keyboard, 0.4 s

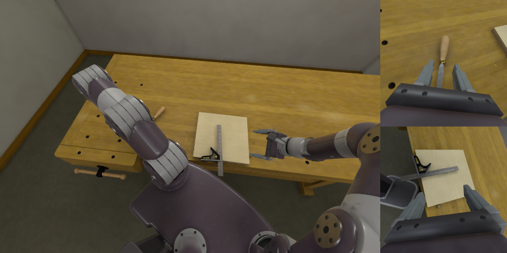R 291 634 290, -47 76 44, 21 -39 90, 94. L -249 755 518, 39 73 56, 82 0 -57, 47. Camera 836, 0 86 51, 100 0 0

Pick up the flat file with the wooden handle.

L> d3 f8 w5
